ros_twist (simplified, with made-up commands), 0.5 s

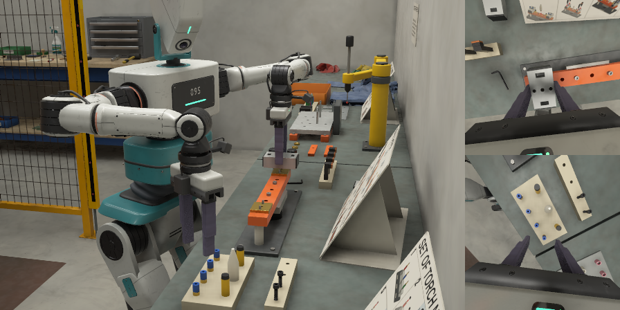R 470 -428 137, 0 0 -100, 95 -32 0, 67. L 331 192 147, 0 0 -100, 33 -94 0, 58. Base. Camera 1136 -1291 649, -53 80 -28, 83 55 -1

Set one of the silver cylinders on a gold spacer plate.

right_twist: {linear: {x: 0.000, y: 0.000, z: 0.000}, angular: {x: 0.00, y: 0.00, z: 0.00}}
right_gripper: {position: 0.067}
left_twist: {linear: {x: -0.001, y: 0.000, z: -0.030}, angular: {x: 0.00, y: 0.00, z: 0.00}}
left_gripper: {position: 0.048}
cmd_vel: {linear: {x: 0.000, y: 0.000}, angular: {z: 0.000}}
